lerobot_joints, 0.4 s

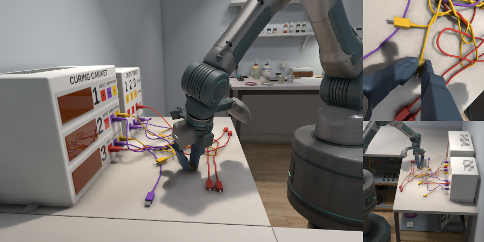R joints -56 35 101 -28 52 -74, 408 394 18, 26 -28 -92, -53 -84 10, 12. Torso joints 38. Base. Camera 164 904 314, 45 -84 -30, -88 -47 -3
{"j1.pos": -56.0, "j2.pos": 35.4, "j3.pos": 100.7, "j4.pos": -28.0, "j5.pos": 52.4, "j6.pos": -74.1, "grip.pos": 13, "t1.pos": 38.0, "forward.pos": 0.0, "left.pos": 0.0, "turn_left.pos": 0.0}

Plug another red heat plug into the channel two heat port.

{"j1.pos": -56.0, "j2.pos": 35.3, "j3.pos": 100.8, "j4.pos": -27.9, "j5.pos": 52.4, "j6.pos": -74.2, "grip.pos": 27, "t1.pos": 38.0, "forward.pos": 0.0, "left.pos": 0.0, "turn_left.pos": 0.0}
